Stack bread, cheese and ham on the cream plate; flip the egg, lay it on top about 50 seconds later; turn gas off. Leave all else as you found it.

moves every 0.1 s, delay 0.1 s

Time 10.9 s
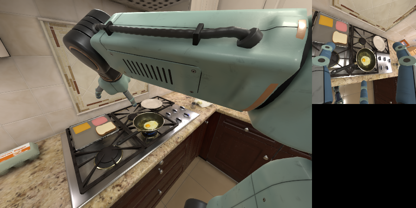C527 R462539351482561577593486533142t500418647i571541647m429541647e546520259 E439527

hold
E509503
E531511
E563522
E596534
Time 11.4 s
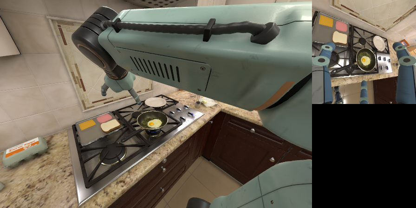C528 R470538354487561578595486527142t500418647i571541647m429541647e548520256 E443528

E624544
E640549
E647551
E638549
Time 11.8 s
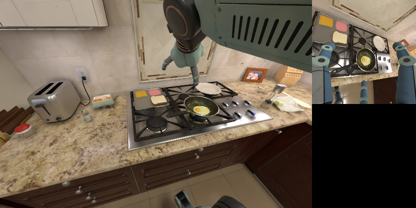C539 R537534351528561574596486475142t500418647i571541647m429541647e556516228 E473539

E619542
E589532
E553519
hold
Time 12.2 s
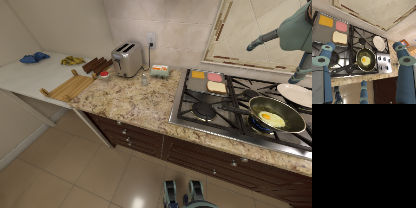C549 R591530320560561552573486433142t500418647i571541647m429541647e549512202 E502549

hold
hold
hold
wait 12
R500496500e500497500
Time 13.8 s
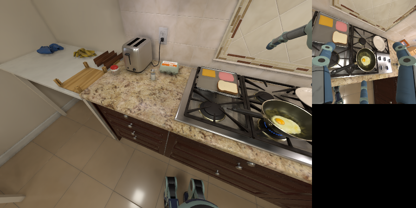C550 R596530314562561549569486429142t500418647i571541647m429541647e547511200 E505550

R500490500e500491500
R500484500e500484499
R500479500e500480500
R500473500e500479501
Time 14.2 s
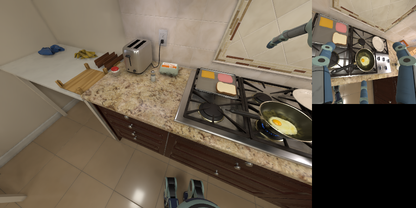C550 R596529315562561549569486429142t500418647i571541647m429541647e548513200 E505550

R500474500e500480501
R500478500e500481500
R500479500e500481500
R500479501e500481500
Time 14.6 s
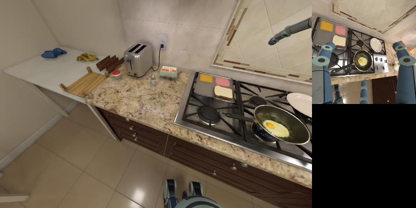C550 R596527316562561549569486429142t500418647i571541647m429541647e548513201 E505550

R500480501e500480500
R500480500e500480499
R500479500501500500500e500479499
R500479500e500479499
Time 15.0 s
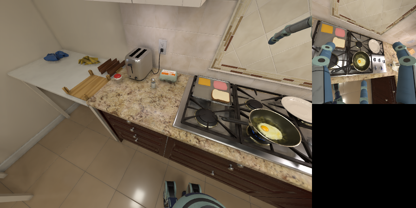C550 R596527316562561549569486429142t500418647i571541647m429541647e548513202 E505550

R500480500e500479500
R500482501e500479500
R500484500e500479500
R500489500499500500500e500481499
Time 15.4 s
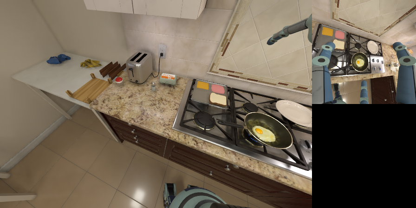C550 R596528317562561549569487429142t500418647i571541647m429541647e548514202 E505550

hold
hold
R500502498
hold
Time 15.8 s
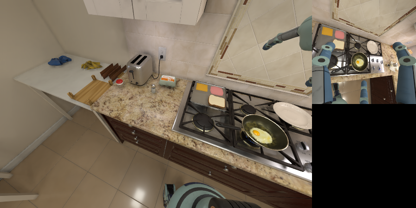C550 R596531317562561548569486429142t500418647i571541647m429541647e548513202 E505550

R500498500
Rt500503500i497498500m503498500
R500504505498498500500t500512500i490494500m510494500
R501511509497496501500i490494500m510494500
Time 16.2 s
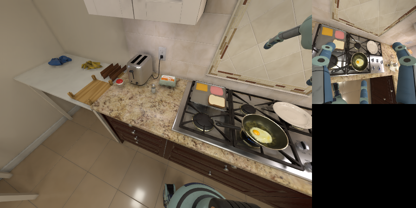C550 R596531317562561549569486429142t500420647i569540647m431540647e548513202 E505550

R502523518494493502500t500510499i491495499m509495499
R504534527491489502500t500507499i491495499m509495499
R507540530491487503500t500506500i490495500m510495500
R509542529492487503500t500505500i489494500m511494500
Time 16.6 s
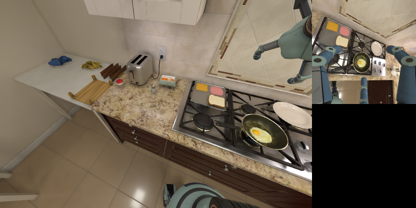C550 R598543326554568549578481441114t500434646i556532646m444532646e547511209 E505550

R511540525494489503500t500506500i489494500m511494500
R514539523496490503500t500507500i490494500m510494500
R517537521497491503500t500508500i490494499m510494499
R521538519498491502500t500509500i490494495m510494495
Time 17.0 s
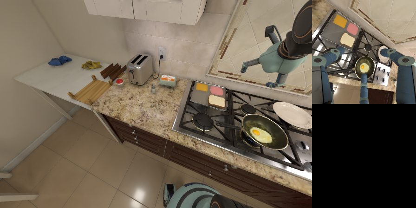C550 R603561338543575550588480456090t500441646i543525646m457525646e547509222 E505550

R524536516499493501500t500509500i490494491m510494491
R527535513500494501500t500509500i489493487m511493487
R530535510501496500500t500511496i496497494m504497494
R533534506501497499500t500512493i496498495m504498495
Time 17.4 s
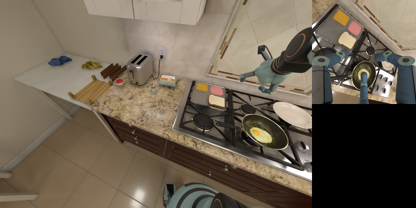C550 R614577344536577553592481466061t500453646i530517636m470517636e550509235 E505550

R536533502501499498500t500512490
R538533499501500497500t500510491i498499499m502499499
R531526497501501497500t500512496i489494494m510494494
R520516496500501497500t500499500i500500499m500500499
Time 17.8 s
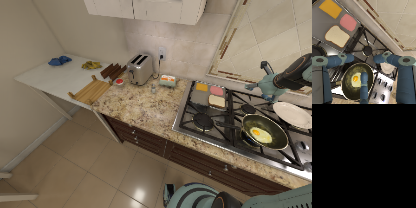C550 R629592345537575554592479467047t500468635i527516633m473516633e557511245 E505550

R509507497t500499497
R503502499
Rt500500497
hold
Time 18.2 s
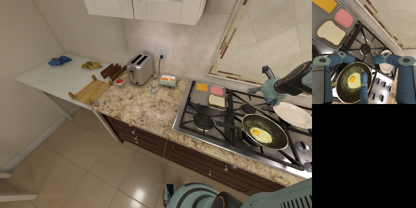C550 R633594344539574554591477466046t500468632i527516632m473516632e559512248 E505550

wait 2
B500498499
B500495498
B500493498
B500492498
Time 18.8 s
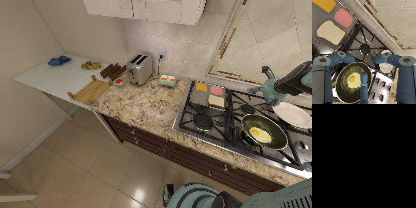C550 R633594344539574554591477466047t500468632i527516632m473516632e560511248 E505550

B500490497
B500488496
B500486495
B500484494
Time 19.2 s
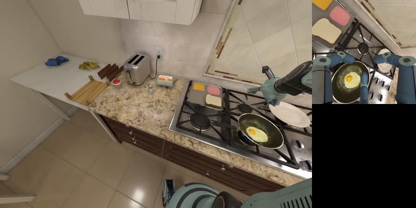C550 R633594344539574554591477466047t500468632i527516632m473516632e560511248 E505550

B501483494
B501481493
B500480493
R501500500 B500478492
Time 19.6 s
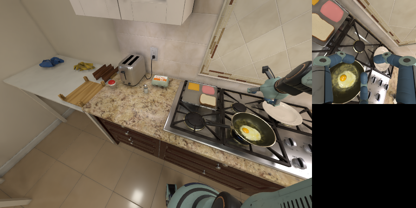C550 R633594344539574554591477466047t500468632i527516632m473516632e560511248 E505550

B500476492
B500474491
B500473491
B500472490
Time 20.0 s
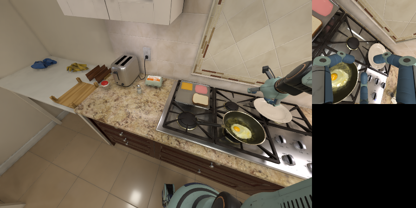C550 R633594344539574554591477466047t500468632i527516632m473516632e559512248 E505550

B500470490
B501469489
B501468489
B500466488
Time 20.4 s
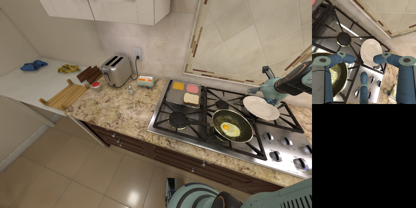C550 R633594344539574554591477466047t500468632i527516632m473516632e559512248 E505550

B500465488
B500464488
B500464488
B500464487
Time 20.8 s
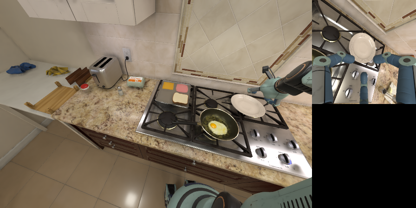C550 R633594344539574554591477466047t500468632i527516632m473516632e560512248 E505550

B500462487
B500461487
B500460486
B501461486
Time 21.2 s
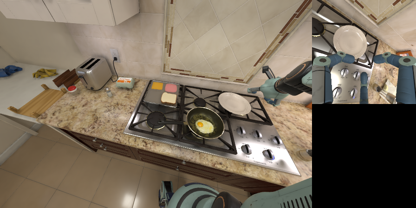C550 R633594344539574554591477466047t500468632i527516632m473516632e560511248 E505550

B501460486
B500459486
B500458486
B500458486
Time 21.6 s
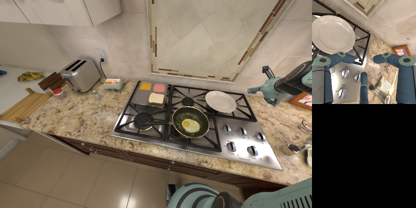C550 R633594344539574554591477466047t500468632i527516632m473516632e560511248 E505550

B500459486
B500459485
B500460486
B500459486
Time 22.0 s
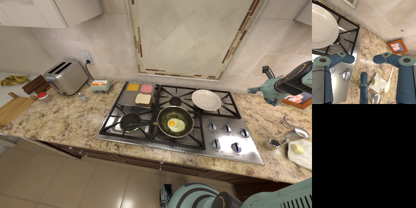C550 R633594344539575554591477466047t500468632i527516632m473516632e559512248 E505550

B500459486
B500460486
B500461487
B501461487
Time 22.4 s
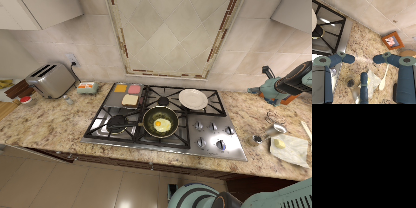C550 R633595344539575554591477466047t500468632i527516632m473516632e559512248 E505550

B501462487
B500462487
B500463487
B500465487
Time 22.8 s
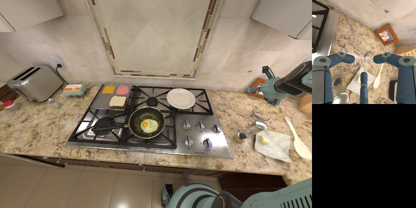C550 R633594344539575554591477466047t500468632i527516632m473516632e559511248 E505550

B500466488
B500467489
B500468489
B500469489
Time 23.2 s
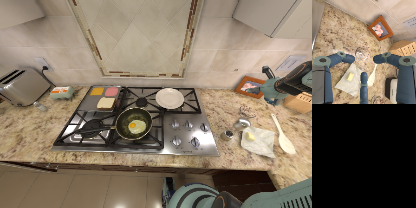C550 R633594344539575554591477466047t500468632i527516632m473516632e559512248 E505550

B500471490
B501472490
B501473491
B500474491
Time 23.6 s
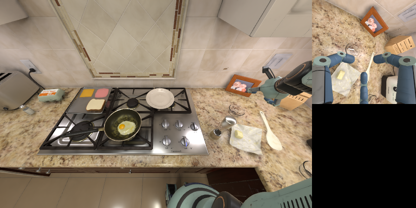C550 R633594344539574554591477466047t500468632i527516632m473516632e559512248 E505550

B500476492
B500477492
B500480493
B500481493
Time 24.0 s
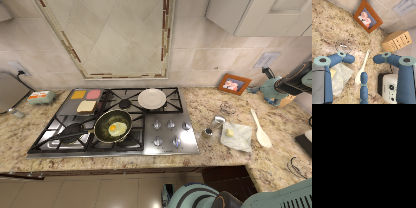C550 R633594344539574554591477466047t500468632i527516632m473516632e559512248 E505550

B500483494
B500485495
B500487496
B501488496
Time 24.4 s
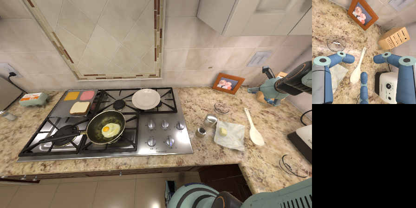C550 R633594344539575554591477466047t500468632i527516632m473516632e559512248 E505550

B501490496
B500492497
B500494498
B500496499
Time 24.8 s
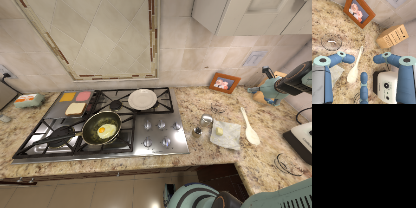C550 R633595344539575554591477466047t500468632i527516632m473516632e559512248 E505550

hold
hold
hold
hold
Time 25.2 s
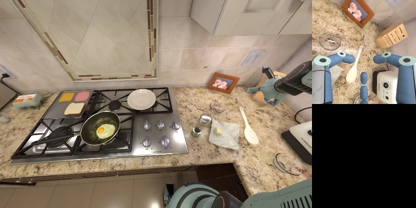C550 R633594344539575554591477466047t500468632i527516632m473516632e559512248 E505550

hold
R504505501498500501500
R507512501496499502500
R514524502492499504500
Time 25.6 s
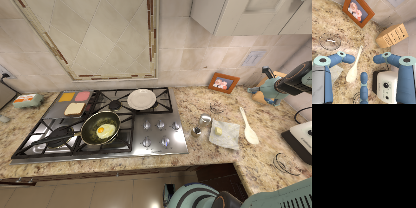C550 R634595344539575553591477466047t500468632i527516632m473516632e560512249 E505550

R521533504488499506500
R527542505485499508500
R529547505483499509500
R528549505483499510500
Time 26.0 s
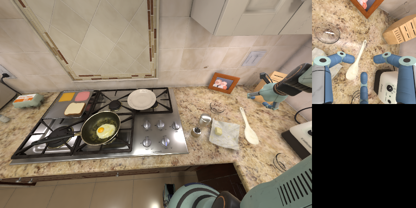C550 R642609345531586541594480472047t500468632i527516632m473516632e571517261 E505550

R526547504484499511500
R525547504485499512500
R523545504486499511500
R520540504487500510500
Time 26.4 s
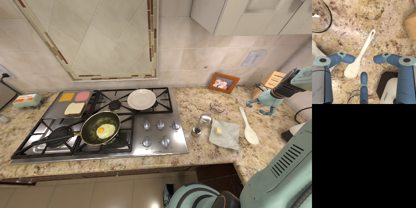C550 R653630346515597518597490477047t500468632i527516632m473516632e589532278 E505550

R517534503489501509500
R512524502493500506500
R507515501496500504500
R503506501
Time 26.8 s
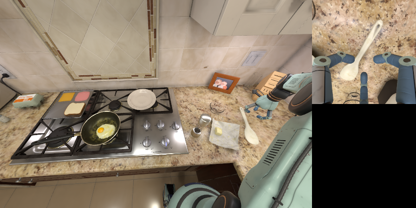C550 R660645347501600502597499478047t500468632i527516632m473516632e602551288 E505550

hold
hold
hold
R499514498
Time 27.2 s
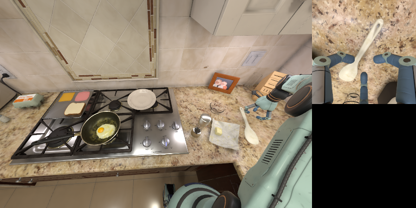C550 R661647347500600500597500477047t500468632i527516632m473516632e603553289 E505550

R498528497
R498533497499500500500
R498528497
R499522498
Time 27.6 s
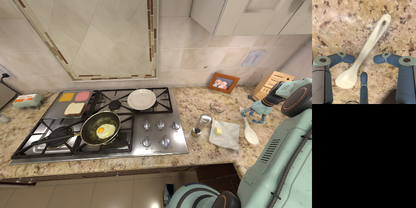C550 R660658346500600499597500477047t500468632i527516632m473516632e604556290 E505550

R500514499
R500511500
R500509500
R500505500
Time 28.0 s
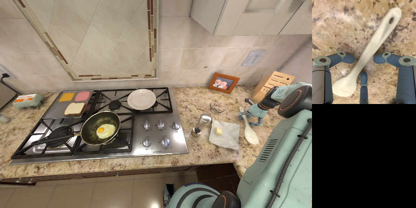C550 R660664346500600500597500477047t500468632i527516632m473516632e606560292 E505550

hold
R500501500500499500500i500500501
Rm500500501
R500501500500500500500
